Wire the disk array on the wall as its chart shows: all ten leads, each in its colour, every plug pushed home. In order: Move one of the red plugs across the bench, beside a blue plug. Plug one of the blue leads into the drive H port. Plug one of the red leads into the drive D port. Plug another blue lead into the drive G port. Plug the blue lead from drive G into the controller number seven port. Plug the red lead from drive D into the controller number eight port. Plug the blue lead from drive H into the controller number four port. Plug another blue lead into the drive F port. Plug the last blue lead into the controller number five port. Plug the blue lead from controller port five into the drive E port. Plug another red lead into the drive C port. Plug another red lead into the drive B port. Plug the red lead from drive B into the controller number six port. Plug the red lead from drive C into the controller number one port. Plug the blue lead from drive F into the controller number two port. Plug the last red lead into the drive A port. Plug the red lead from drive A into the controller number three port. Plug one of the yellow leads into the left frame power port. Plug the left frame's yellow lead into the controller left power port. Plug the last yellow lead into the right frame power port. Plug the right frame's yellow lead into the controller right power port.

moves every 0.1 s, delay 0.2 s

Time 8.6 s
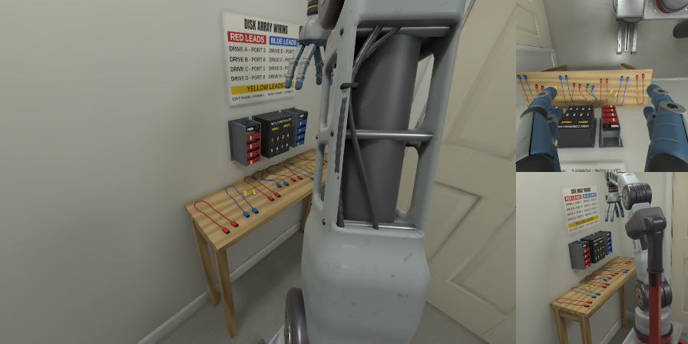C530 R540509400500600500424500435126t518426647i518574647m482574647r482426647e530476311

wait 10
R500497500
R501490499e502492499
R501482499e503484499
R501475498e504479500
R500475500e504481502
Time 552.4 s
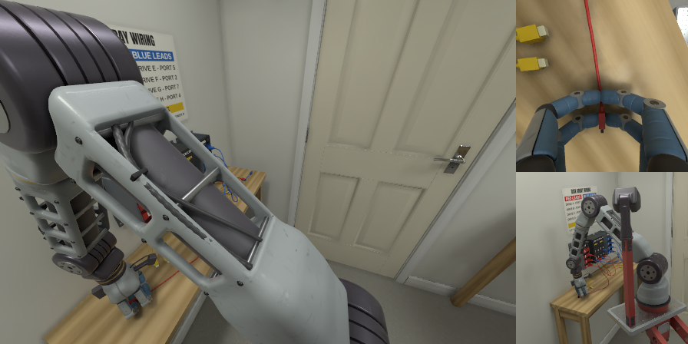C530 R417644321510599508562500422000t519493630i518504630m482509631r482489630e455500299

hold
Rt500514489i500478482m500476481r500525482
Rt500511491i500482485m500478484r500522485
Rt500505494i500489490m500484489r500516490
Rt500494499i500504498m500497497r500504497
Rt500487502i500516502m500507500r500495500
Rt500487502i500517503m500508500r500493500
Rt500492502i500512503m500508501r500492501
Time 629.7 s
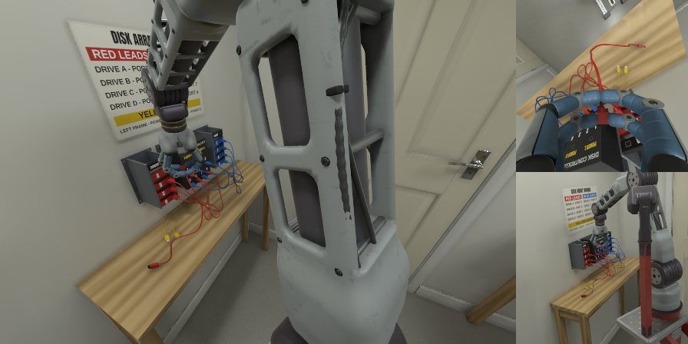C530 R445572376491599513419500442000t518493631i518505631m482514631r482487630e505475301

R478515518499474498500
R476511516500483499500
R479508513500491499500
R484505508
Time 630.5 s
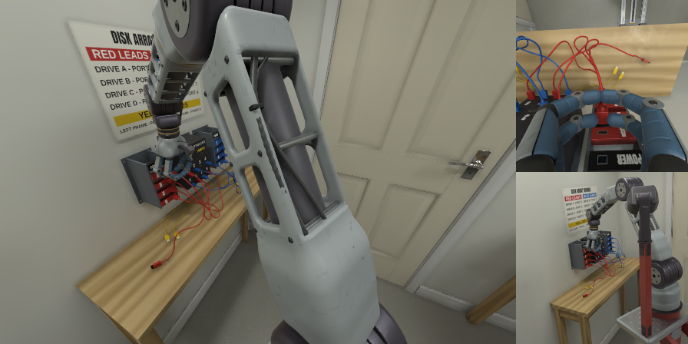C530 R432580387491600504455500411000t518493631i518505631m482514631r482487630e493484315

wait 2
R499500501
R497499502
R495499503
R495499503
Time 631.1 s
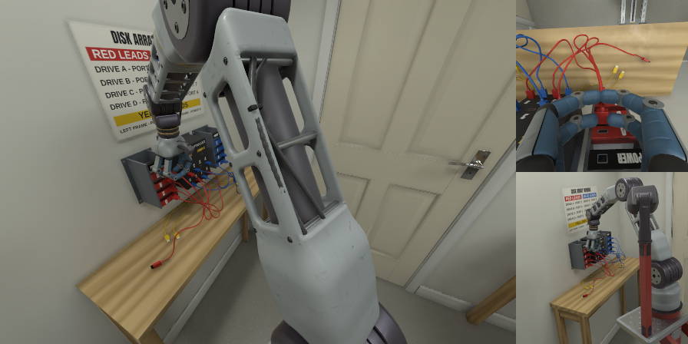C530 R432580387491600504455500411000t518493631i518505631m482514631r482487630e492484316

R495500503
R496500502
R497500502
R497500502
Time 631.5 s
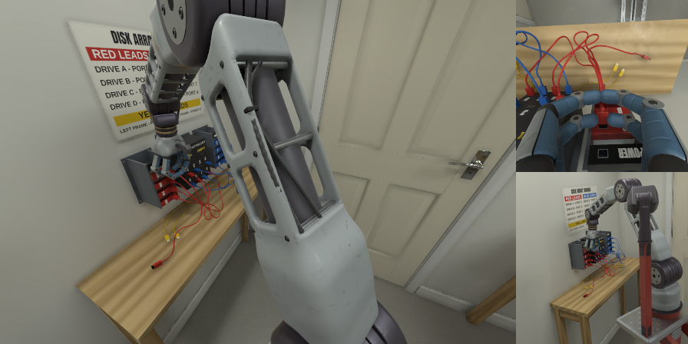C530 R430580389491600504455500411000t518493631i518505631m482514631r482487630e491485317

R496500502
R495500502
R494500502
R493500503
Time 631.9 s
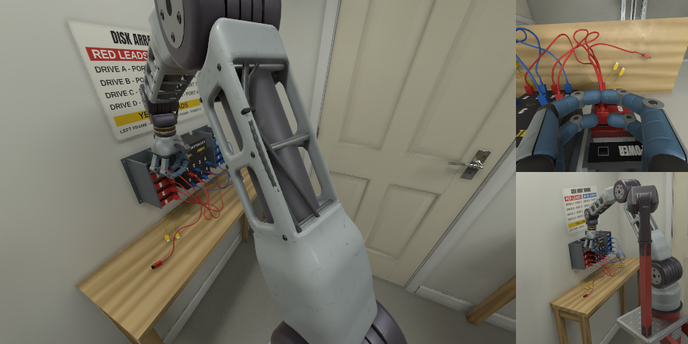C530 R429580389491600504455500411000t518493631i518505631m482514631r482487630e490485317

R493500504
R493500504
hold
hold
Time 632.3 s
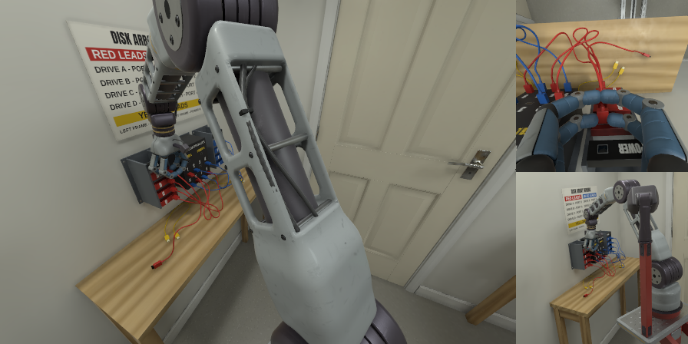C530 R428580390491600504455500411000t518493631i518505631m482514631r482487630e489486318

R497500501
R498500501
R499500501
hold
hold
R500500500
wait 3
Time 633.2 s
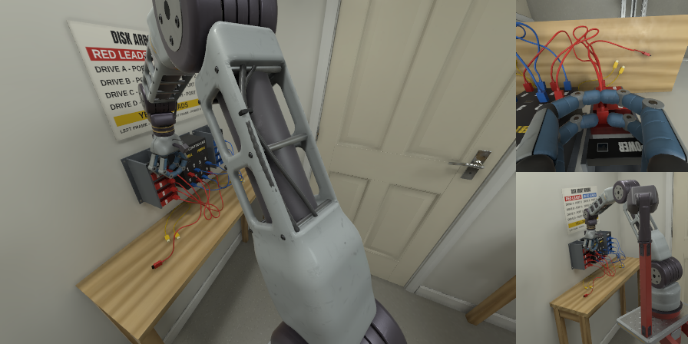C530 R428580390491599504455500411000t518493631i518505631m482514631r482487630e490486318

Ri500474478
Rt500511490i500483486m500480487r500520487
Rt500498496i500500496m500493496r500506496
Rt500490499i500512500m500503500r500496500
Rt500490500i500514501m500504500r500495500
Ri500513502m500505500r500494501
Ri500505501m500503500r500497501
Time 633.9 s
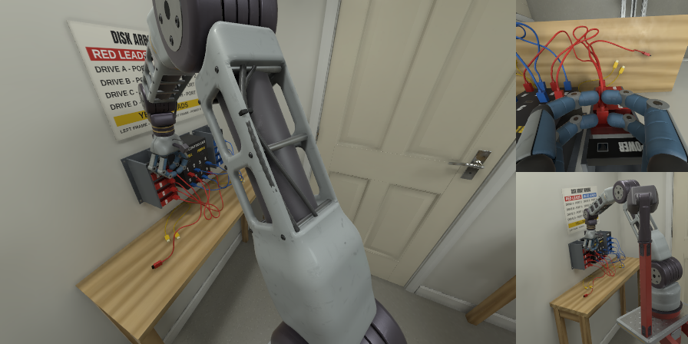C530 R428580390491600504455500411013t518484630i518513630m482516631r482485630e490486318

Ri500501500m500501500
Rm500499500
R500499500
R500498499
R501495499
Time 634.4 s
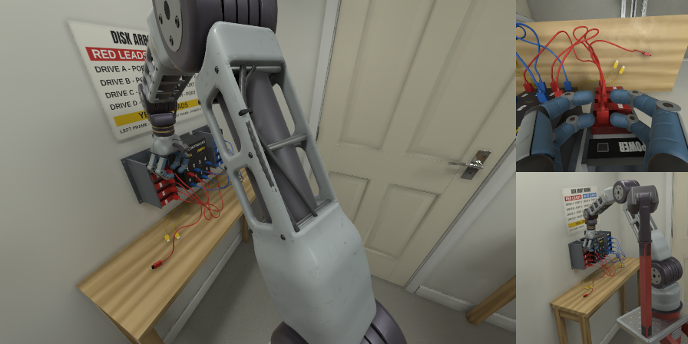C530 R428580390491600504455500411021t518481630i518518631m482518631r482482631e490486318

R502492499
R503490499
R504489498
R504491498
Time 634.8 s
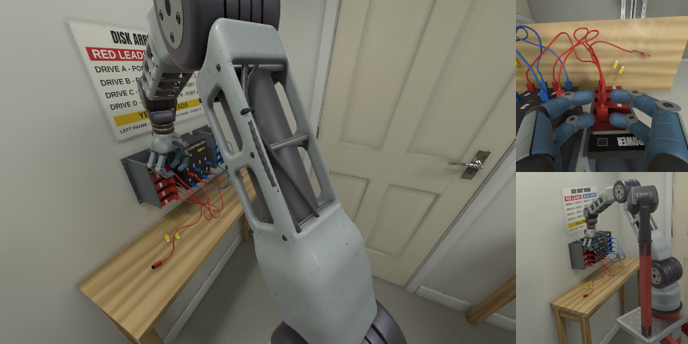C530 R428577389491600504455500411021t518481630i518518631m482518631r482482631e491485317

R503494499
hold
R501499500
hold
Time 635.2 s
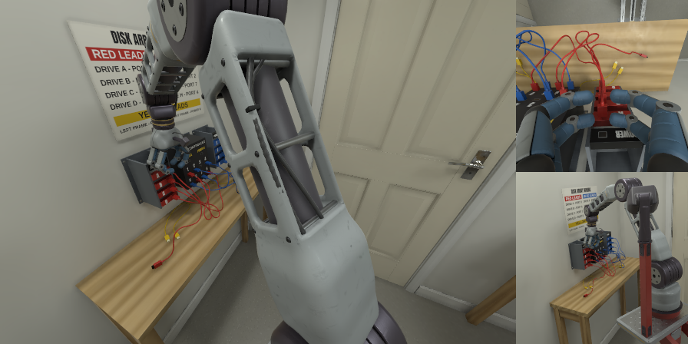C530 R430574389491600504455500411021t518481630i518518631m482518631r482482631e492484316

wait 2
R499497495500498500500
R498494489500496499500
R496492477499492498500
R494495467499488498500
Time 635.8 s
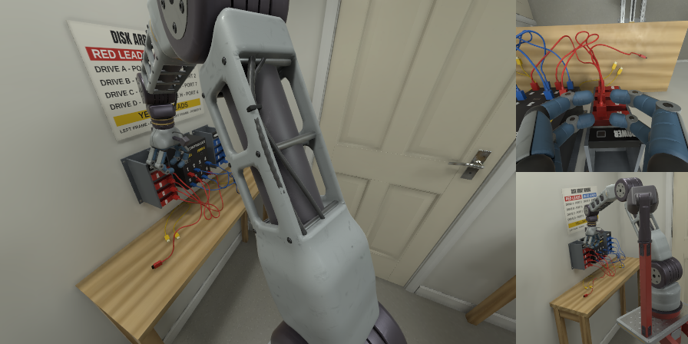C530 R429573387491600504457500410021t518481630i518518631m482518631r482482631e492483314

R491501456499483497500
R488508450499479496500
R485516448499477495500
R485522451499477495500
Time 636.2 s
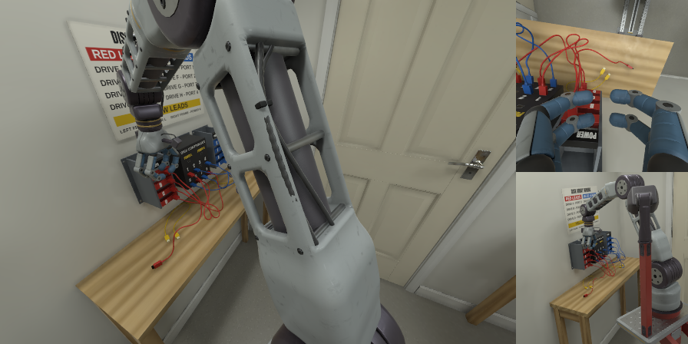C530 R426573370495600502479500402021t518481630i518518631m482518631r482482631e493480306

R485531458499478495500
R486539465499479495500
R486548473500479495500
R486553479501480494500
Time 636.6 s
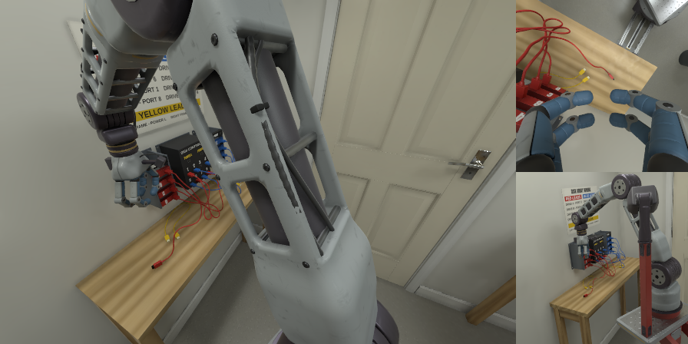C530 R420585352502600500511500401021t518482630i518518631m482518631r482482631e487481302

R486556481502480494500
R486557482502480495500
R487558485502482496500
R488559489502486496500
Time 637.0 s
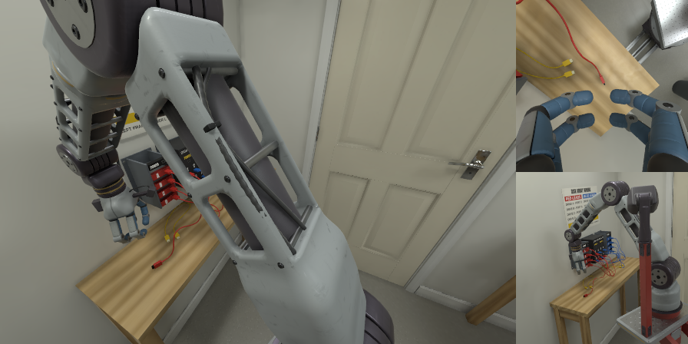C530 R414608344510599504539500408021t518482630i518518631m482518631r482482631e473488304

R490555493502489497500
R492548496502492498500
R495534498
R497521499501498500500
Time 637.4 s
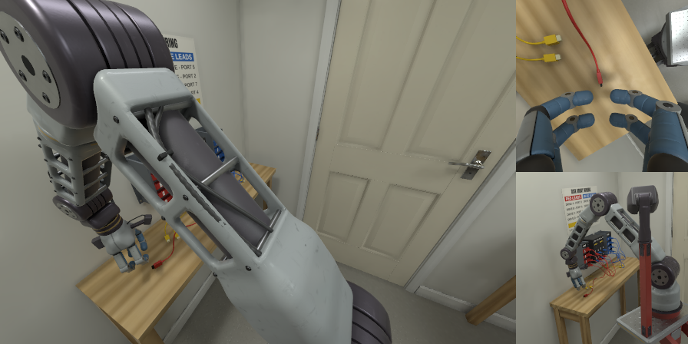C530 R410631341514599509554500416021t518482630i518518631m482518631r482482631e459500306

R499509500500499500500
hold
hold
hold
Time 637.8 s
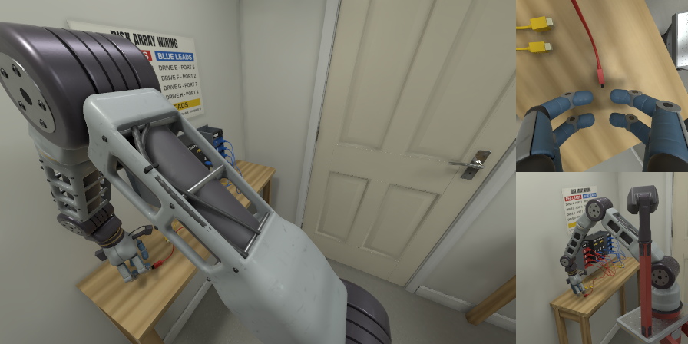C530 R409636340515598509556500417021t518482630i518518631m482518631r482482631e456503307

hold
R507502502503500503500t500503500i500496500m500496500r500504500
R515504505505499507500t500505500i500495500m500495500r500505500
R525506507508498511500i500495500m500496500r500505500
R530508509510498513500t500501499i500496498m500497498r500504498
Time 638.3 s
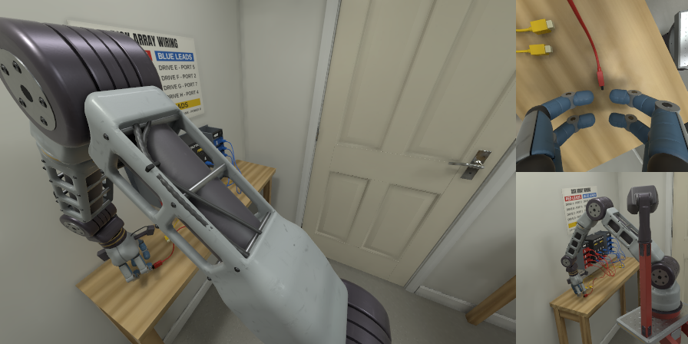C530 R413637342508599514556507418014t518485630i518515631m482514631r482485631e458501307

R527507506509498512500t500506496i500488493m500488493r500512493
R520506505507499510500t500501500i500500501m500500501r500501500
R515506503504499507500t500503499i500495498m500495498r500505498
R509507503502499504500t500498502i500505503m500506503r500495503
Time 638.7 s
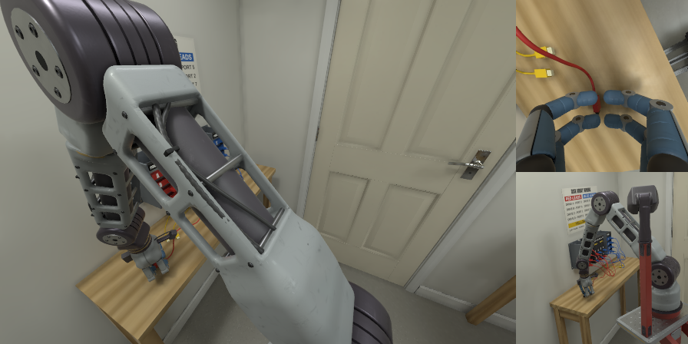C530 R422640345494597525555524420002t518489628i518507627m482507627r482492627e464496307

R504507503501499502500i500504502m500504502
R501505502
R499502502
R498500502501500501500
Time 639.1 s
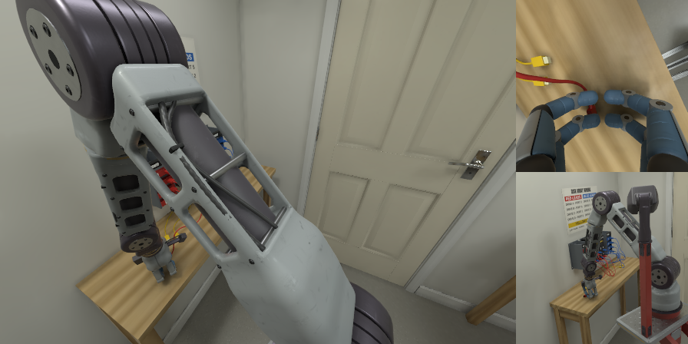C530 R424643346489596527555528422009t518487630i518512630m482512630r482488630e465496309

R498500503r500498501
R498499502
R498500502
R498500502
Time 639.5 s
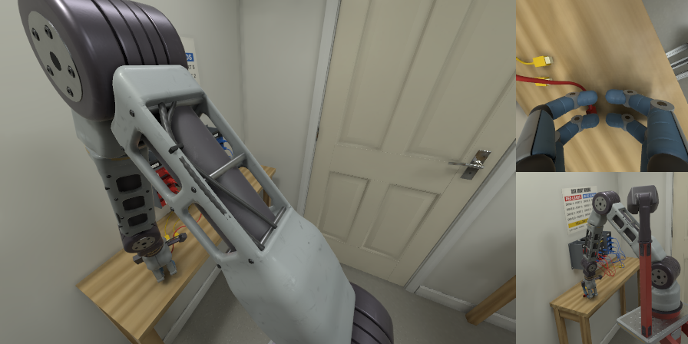C530 R424642347488595528555529422010t518487630i518513631m482512631r482488630e465496309

R498500502
R498500502
R498500502
R498500503
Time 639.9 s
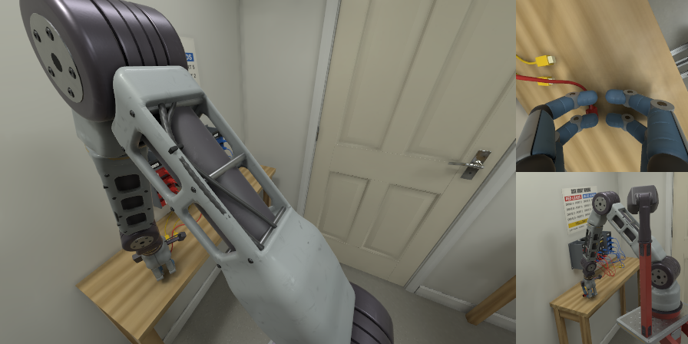C530 R423642347488595528555529422010t518487630i518513631m482512631r482487631e464497310

hold
R498500502
R498500503
R498500503
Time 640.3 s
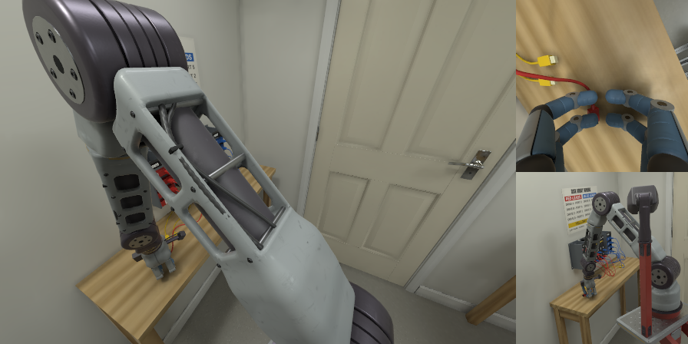C530 R422642348489595528555529422010t518487630i518513631m482512631r482487631e464497310

R498500503
R498501503
R498502504499500499500
R498502504497500497500
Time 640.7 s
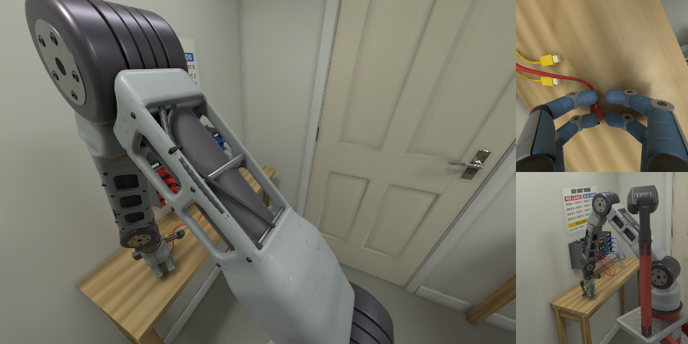C530 R421643350489595528555529422010t518487630i518513631m482512631r482487631e464498311

R498502505496500496500
R498502504495500496500
R498503503494500496500
R498503501495500497500
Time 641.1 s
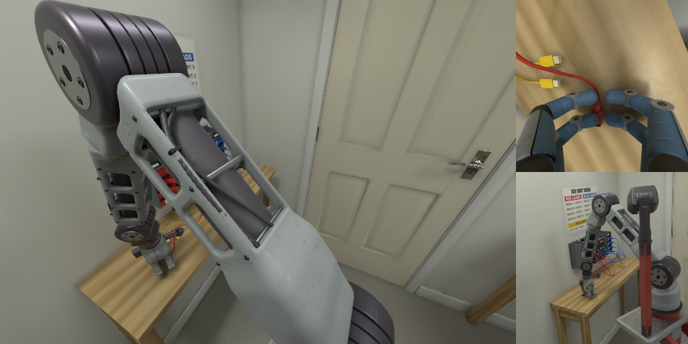C530 R421643351493597523556523421010t518487630i518513631m482512631r482487631e463499313

R499502501496500498500
Rr500500501
R500502500
Rr500499502
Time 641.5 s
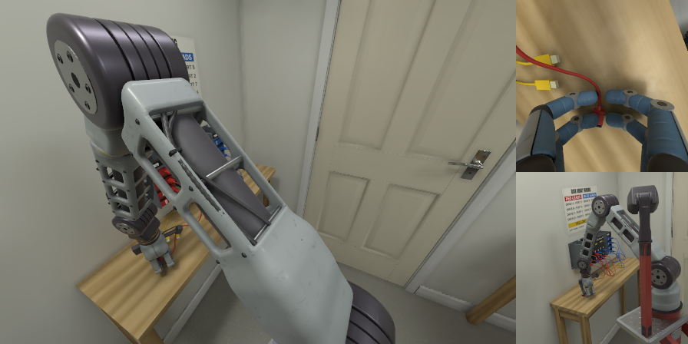C530 R420644351496598517557516419010t518487630i518513631m482512631r482488629e463501314

hold
Rr500498503
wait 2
R500502500r500498503
R500503501r500498504
R499503502500501499500
R499503502500502499500r500497504
R499503502500502499500r500495505
R498502503501502499500
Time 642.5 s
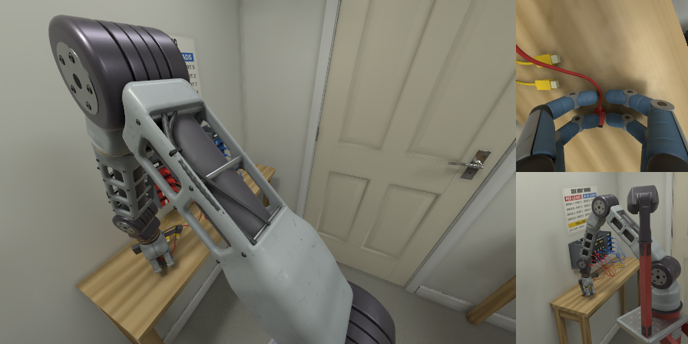C530 R420644352496599517556516419010t518487630i518513631m482512631r482490629e462501315

R498502504501502499500r500493506
R498502504500503500500r500492506
R498503504500503500500r500492506
R498503503500503499500r500492506
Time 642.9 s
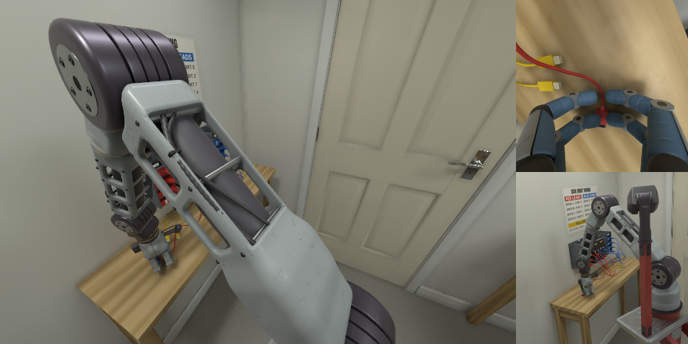C530 R419644353497598517554516417010t518487630i518513631m482514631r482490629e462501315

R498503503r500492505
R498503504500502499500r500491505
R498503504501503500500m500498499
R498503504501503500500r500492505
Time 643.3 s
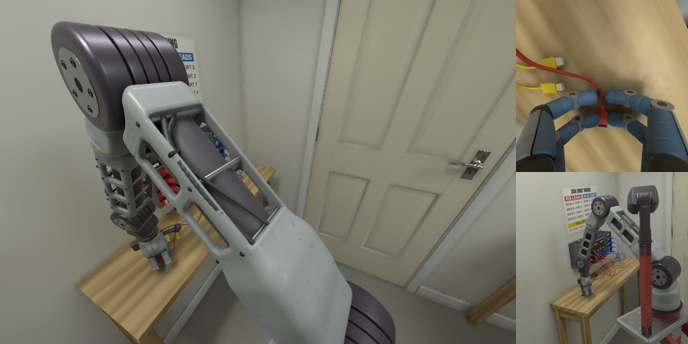C530 R418644354497599516551515416010t518487630i518513631m482514631r482487630e462502316

R498503504
R498502503500502499500m500499500r500502499
Rr500506496
R500500500r500506496
